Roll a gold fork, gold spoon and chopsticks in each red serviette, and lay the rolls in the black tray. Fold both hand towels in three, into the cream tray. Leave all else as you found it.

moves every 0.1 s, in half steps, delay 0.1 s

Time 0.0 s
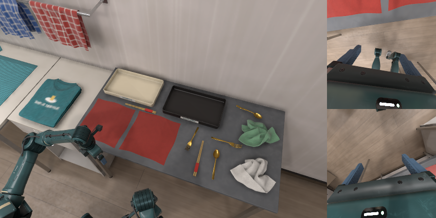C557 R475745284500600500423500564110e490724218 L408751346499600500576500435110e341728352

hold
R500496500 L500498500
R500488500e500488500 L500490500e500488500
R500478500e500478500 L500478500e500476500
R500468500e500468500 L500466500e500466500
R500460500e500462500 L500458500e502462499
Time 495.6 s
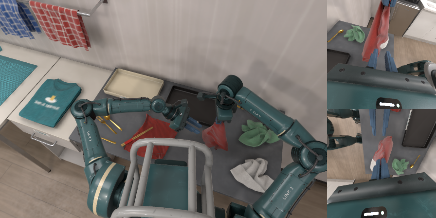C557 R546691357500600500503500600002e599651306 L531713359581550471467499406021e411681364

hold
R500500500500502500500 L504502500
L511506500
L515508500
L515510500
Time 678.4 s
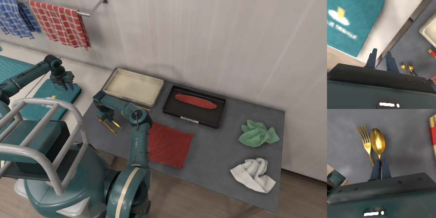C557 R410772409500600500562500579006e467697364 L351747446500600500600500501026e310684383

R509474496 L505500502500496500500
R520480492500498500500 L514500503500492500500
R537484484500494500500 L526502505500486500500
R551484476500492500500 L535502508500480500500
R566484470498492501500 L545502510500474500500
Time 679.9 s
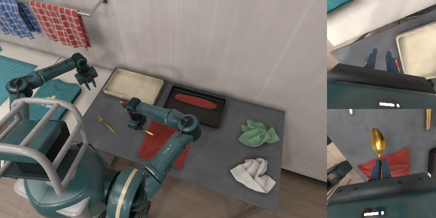C557 R460760386500600501544500590006e521684342 L386750451500600500577500563026e335684397

R574500464497494499500e551490443 L565516491504476499500
R576500464500494500500e549488438 L567518491503476497500
R576500464500494500500 L568522488503476497500
R576500464500494500500 L570522487506476498500e547504510
R574500464498494501500 L570522487506476498500e545500506
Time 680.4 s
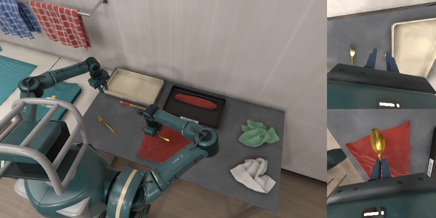C557 R479760378500600500540500592006e532682329 L402755448501600502562497578026e344686400

R571500468 L567522489505476496500
R567500469499496498500 L562524489505476496500
R560500472499494498500 L556520489505478496500
R554500472500496500497 L551518488505480496500
R545500478500496500500 L544514491503482497500
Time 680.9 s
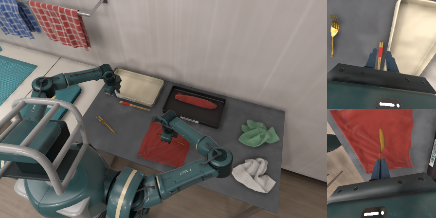C557 R498760369500600500535500594002e541683311 L420761445503600508543492590026e356688401

R537500484 L535510495503484497500
R520500492499498498500 L518506497502490499500
L506502498
R500498500
hold
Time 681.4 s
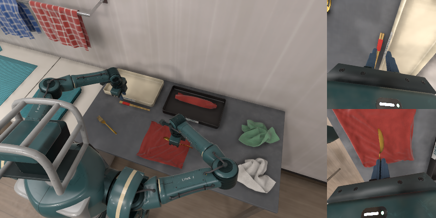C557 R506760366500600500533500594002e543684304 L427763444503599510532490594026e362690401

L500500500
hold
hold
L504514499
L508528499500502500500
L508534499
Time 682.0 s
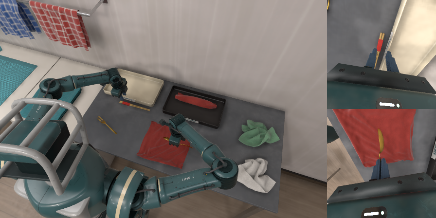C557 R506759366500600500533500594002e543684304 L428765443503599510532490594026e363691401

L506534500
L504534499e510512498
L502532499
L500532500
R500500500 L500530500
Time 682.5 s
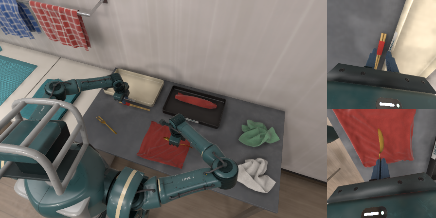C557 R506759366500600500533500594002e543684304 L429775443503599510533490594026e366696401

L500528500
L500524500
L500518500
L500510500
L500506500
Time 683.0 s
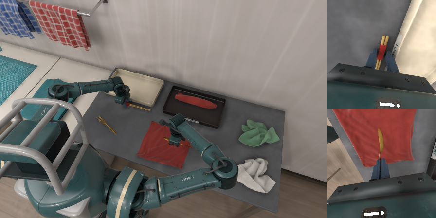C557 R506759366500600500533500594002e543684304 L429781443503599510533490594026e367699400

hold
hold
L500500500500500500496
hold
L500500500500500500494
L500500500500500500494
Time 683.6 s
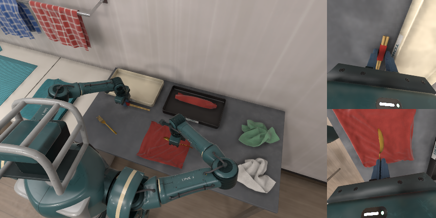C557 R506760366500600500533500594002e543684304 L429781443503599510533490594022e367700400

L500498500500500500494
hold
L500500500500500500494
L500500500500500500494
hold
L500500500
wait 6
L500488500
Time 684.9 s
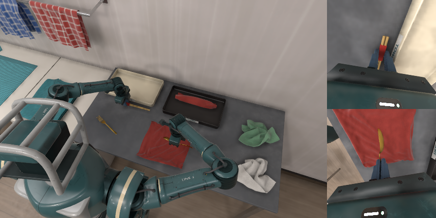C557 R506759366500600500533500594002e543684304 L429781443503599510533490594016e367700400

L499474498
L499464498
L499462498
L499460498e493470503
L499464496
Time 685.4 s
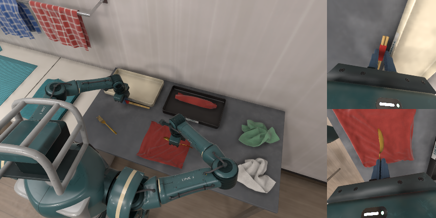C557 R506759366500600500533500594002e543684304 L429773443503599510533489594016e365694401

L499468496
L499476496
L499484496500502500500
L500488494498504501500
R502500499 L501490491498508501500
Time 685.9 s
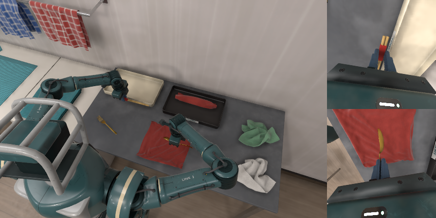C557 R506760366500600500533500594002e543684304 L428767442503599510534489594016e363691401

L502490488498512501500
R502500499 L501492487499518503500
R504500499 L500494485499520503500
L502494482499522503500
R504500499 L503492480497526503500
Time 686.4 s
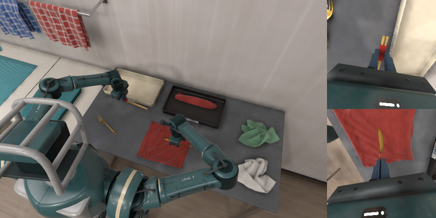C557 R507760365500600500533500595002e543684303 L429764439503600508546491588016e362690401

R504498499 L505492479497530503500
R506498498 L504494477497532503500
R506500498 L504496477497532503500
R506500498 L505496474497534503500e501492502
R504500499 L505496474497536503500e501490497
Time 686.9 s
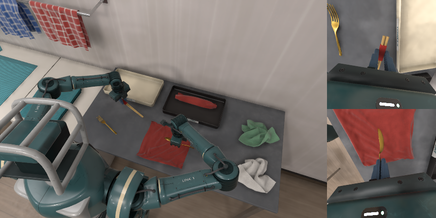C557 R508759365500600500533500594002e544684302 L430762433502600505569495572016e361689401

R504500499 L507494474497538503500
R506500498 L507496474497538503500
R506498498 L507496474496538501500
R506500498 L505498474496538501500
R504500499 L505498474498538501500
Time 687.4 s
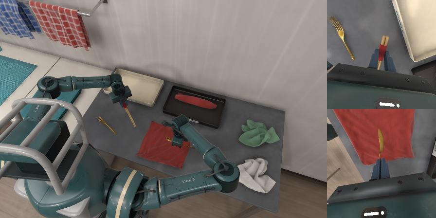C557 R509759364500600500533500594002e544684301 L431761426501600502590499544016e362688401

R504500499 L507498474498536501500
R506500498 L507498474498536501500
L508500476498534501500e506494500
R504500499 L506500476501534502500
R504500499 L508500477500532500500
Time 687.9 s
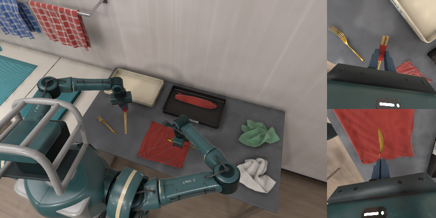C557 R510760364500600500533500594002e544684300 L433761418500600500600500507016e362687401

R504500499 L508500477500532500500
L508502477500532500500
R504500499 L509502475500532500500
R504500499 L511502474500534500500
R504502499 L513502473500534500500
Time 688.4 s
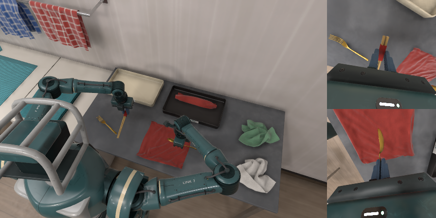C557 R511760364500600500533500594002e544685299 L436761412500600500598500479016e363688401

R504502499 L513504473500534500500e513498499
R504502499 L513504473500536500500e514494499
R504502499 L512504471500536500500
R504502499 L514504471500536500500
R503500501 L515504473500536500500
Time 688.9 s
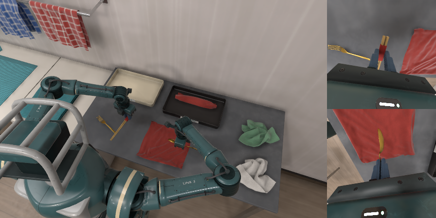C557 R512760363500600500533500594002e544685298 L440762404500600500584500445016e367687401

R502504499 L514506471500536500500
R504504499 L515504473500538500500
R504502499 L517504472500538500500
R504502499 L517506472501536502500
R504504499 L515506473501536502500
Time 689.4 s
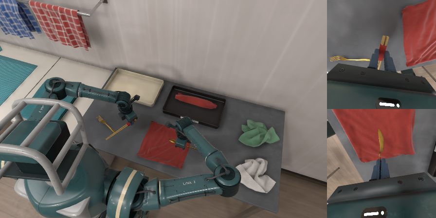C557 R513761363500600500533500594002e544685298 L444763397501600500562500421016e370689401

R504504499 L515506473500536500500e518498497
R502504499 L515506473500536500500e518498497
R502502499 L516504474500536500500e520500496
R504502499 L514504475500534500500
R504502499 L514504475500534500500
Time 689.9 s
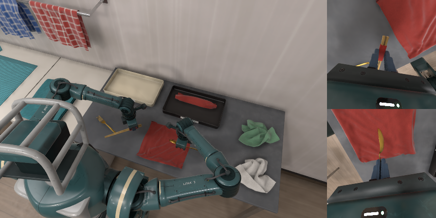C557 R514762363500600500533500594002e545686297 L448765389500600500528500404016e377689399

L514506475500534500500
R502502499 L515506477500532500500
R502504499 L513504480500532500500
R502504499 L512504480500530500500
R502502499 L510504481500530500500
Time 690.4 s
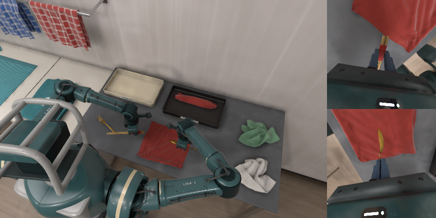C557 R515763363500600500533500594002e545686297 L452766383500600500500500400016e381690399

R502500499 L509504484500528500500
R502500499 L509502486500528500500e514494497
R502502499e500494500 L508502486500526500500
L506502489500522500500
L504502494500514500500
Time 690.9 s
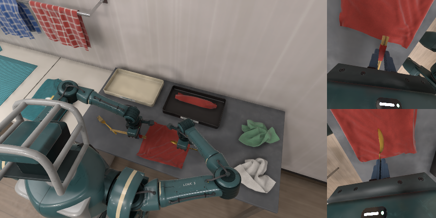C557 R515763362500600500533500594002e545686297 L454767379500600500473500404016e384690397

hold
hold
hold
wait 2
B500497500
B500492500
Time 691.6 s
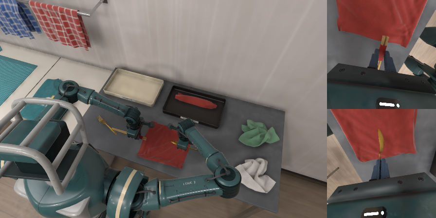C557 R515763362500600500533500594002e545685297 L455767378500600500468500405016e385690397

R502500499 B500486500
B500481500
B500477500
B500473500
B500469501
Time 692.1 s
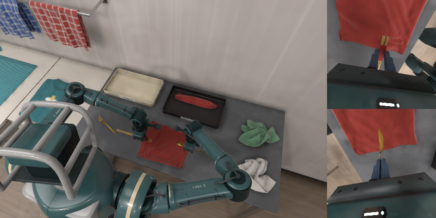C557 R524763359500600500533500594002e552685294 L464767375500600500468500405016e393690394

B500467501
B500465500
B500465500
B500465500
B500465501
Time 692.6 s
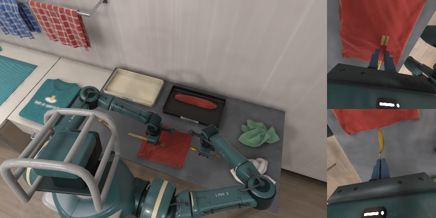C557 R542763353500600500533500595002e569685288 L481767369500600500468500405016e410690388

B500467501
B500470500
B500473500
B500477500
B500481500
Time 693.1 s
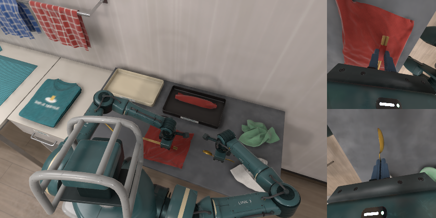C557 R558763348500600500532500595002e586685283 L497767364500600500468500405016e426690383

B500486500
B500492500
hold
hold
hold
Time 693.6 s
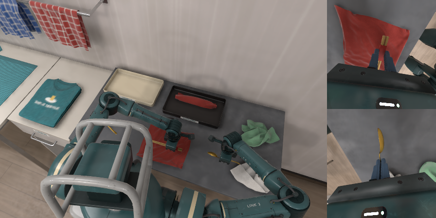C557 R563763346500600500533500595002e592685281 L502767362500600500468500405016e432690381

hold
L500502500
L499512498
L501522497
L502530495
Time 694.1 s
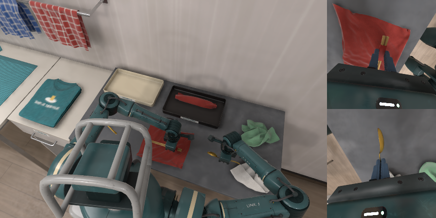C557 R562763346500600500532500595002e592685281 L502770362500600500468500405016e433691381

L500532496
L500532496
L501530497
L500526500
L500522500
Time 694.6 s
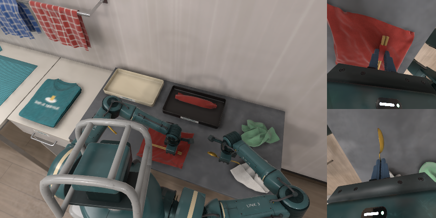C557 R563763346500600500532500595002e592685281 L502777361500600500468500405016e434696380

L500516500
L500512500
hold
L500502500500498500508
hold
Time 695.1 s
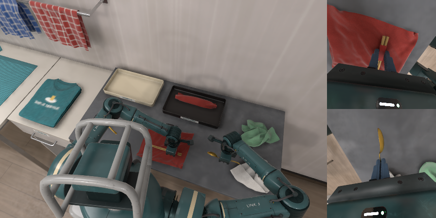C557 R563763346500600500532500595002e592685281 L502781361500600500468500405016e434698379

L500500500500500500515
L500500500500500500508
hold
hold
hold
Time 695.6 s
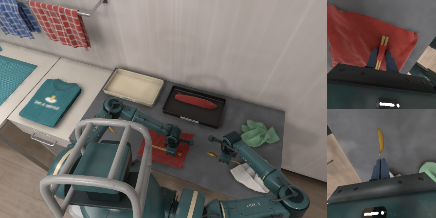C557 R563763346500600500532500595002e592685281 L502781361500600500469500405025e434698379

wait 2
L500490500
L500480500
L500474500
L499472498e499478503
L499472498
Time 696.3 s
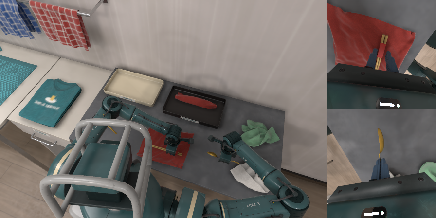C557 R563763346500600500532500595002e592685281 L502776361500600500469500405025e434696380

L498474501
L491476504500502500500
L482476509
L465476516500504500500
L448478520500506500500
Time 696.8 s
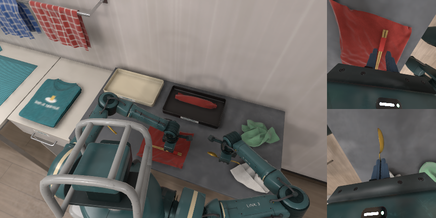C557 R563763346500600500532500595002e592685281 L498769363500600500467500406025e428690382

L434478528500508500500
Re500498500 L425478534498510501500e422476514
L418480537499510503500e414474510
L411482537501510502500e405480505
L408484538500510500500e400484498
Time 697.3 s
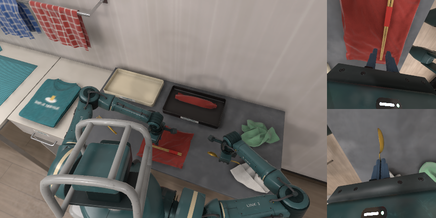C557 R563763346500600500532500595002e592685281 L479763371500600500460500408025e411686385

L408488538500510500500e402486491
L414492538501510502500e411490486
L416494537501510502500e413494481
L417498535498508501500e415498475
L416504537500508500500e420500471
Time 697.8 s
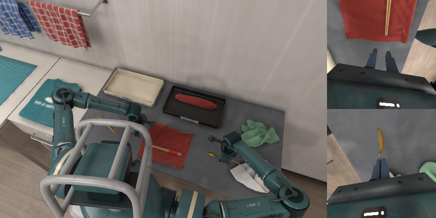C557 R563763346500600500532500595002e592685281 L455761381500600500451501413025e385683382

L410510540500508500500e422504466
L405510542500510500500
L399514544501510502500
L401518543501508502500
L407520541500508500500
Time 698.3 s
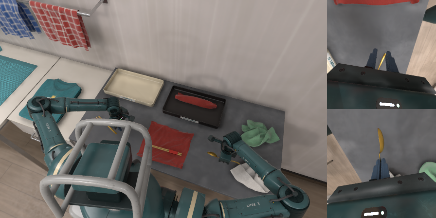C557 R563763346500600500532500595002e592685281 L426764393500600500443500418025e359685368

L412522539500508500500
L421522533501508502500e466504468
L436522527501506502500
L457522521
L471524514500502500500
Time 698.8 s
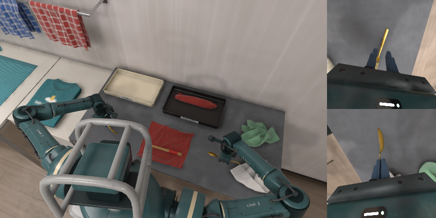C557 R563763346500600500532500595002e592685281 L408770401500600500439500421025e351687361

L486526508
L494528502
L500532500
L502532499
L502526499
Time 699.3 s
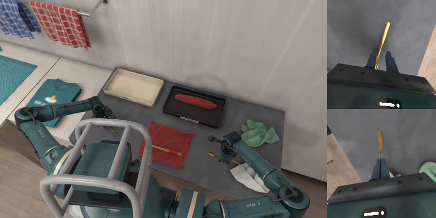C557 R563763346500600500532500595002e592685281 L405778402500600500438500422025e351690361

L500518500
L500510500
hold
hold
L500500500500500500496
hold
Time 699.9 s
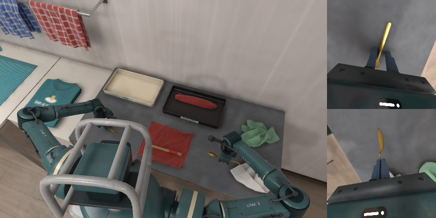C557 R563763346500600500532500595002e592685281 L405781402500600500438500422025e352690362

L500500500500500500493
hold
L500500500500500500495
hold
hold
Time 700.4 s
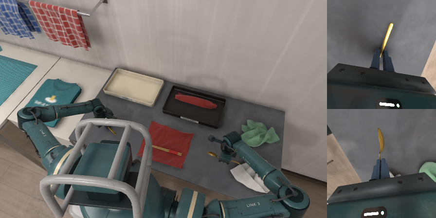C557 R563763346500600500532500595002e592685281 L405781402500600500438500422009e352690362

L500500500500500500497
hold
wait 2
L500500500500500500497
hold
L500500500500500500504
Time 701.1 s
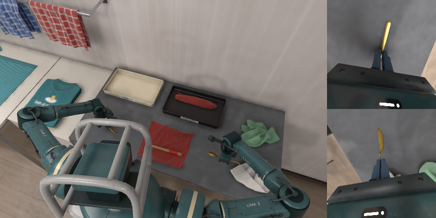C557 R563763346500600500532500595002e592685281 L405781402500600500438500422006e352690362

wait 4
L500486500
L500470500
L500462500
L500460500
L500464500
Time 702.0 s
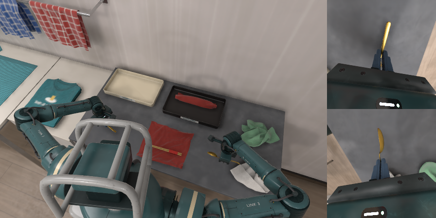C557 R563763346500600500532500595002e592685281 L405775402500600500438500422006e350689361

L501470497
L509476496
L519482493500498500500e507488506
L534486487500496500500
L548486481500496500500
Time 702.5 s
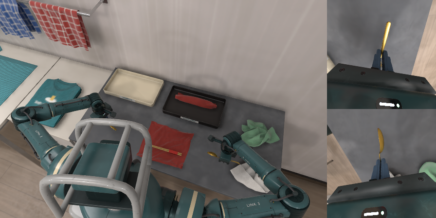C557 R563763346500600500532500595002e592684281 L410767400500600500439500421006e350686361

L560488477500494500500
L571488472500492500500
L580490469500492500500e548492539
L584492467500492500500e555488543
Re501504497 L587492466498490501500e567490545
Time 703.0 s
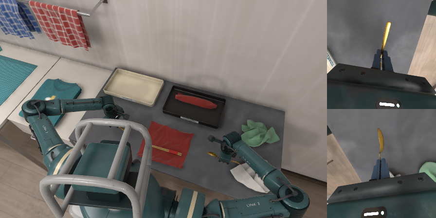C557 R563763346500600500532500595002e592685281 L427765394500600501444500417006e358685368

L587494466500490500500
L584496467500492500500
L581496470499492498500
L579504471499490498500
L582508472500490500500e579502527
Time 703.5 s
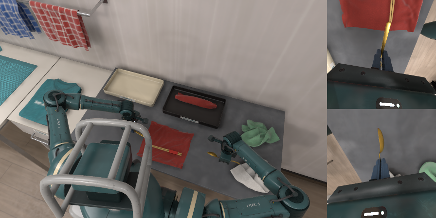C557 R563763346500600500533500595002e592685281 L452764384500600500453500412006e381684380

L585514471500490500500e593504524
L589520469500490500500
L591526469500490500500
L589526469499490498500
L583526472501490497500
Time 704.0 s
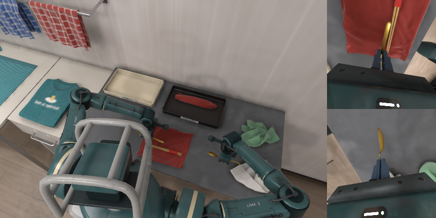C557 R563763346500600500533500595002e592685281 L474769377499600500461499408006e402687385

L573526473502490499500
L562520478500492500500e565516491
L551516482499494498500e550510491
L529508491501496497500
hold
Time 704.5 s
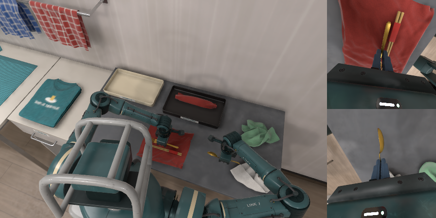C557 R563763346500600500532500595002e592685281 L492774370500600500468500405006e421693383

L500500500500500500500
hold
hold
L499508498500498500500
L499516498
L499520498
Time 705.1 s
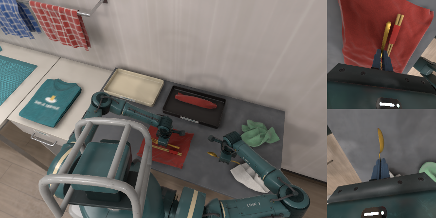C557 R563763346500600500532500595002e592684281 L492776370500600500469500405006e423694383

L497522499500498500500
L497518499
L499512498500500500506
L499506498
L500502500500500500515
